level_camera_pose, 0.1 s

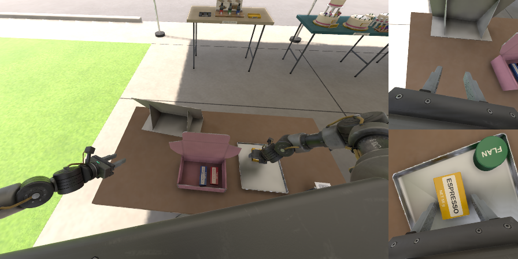R 388 810 377, 7 94 33, 98 0 -19, 75. L -364 635 288, 31 66 68, 91 0 -42, 48. Base. Head -10 54. Camera 1615, 0 81 59, 100 0 0
R597703344507594533598500481075 L409659322531566568591500458048 B500500500 E500500

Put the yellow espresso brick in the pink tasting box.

R597703344506594533598500482050 E501500
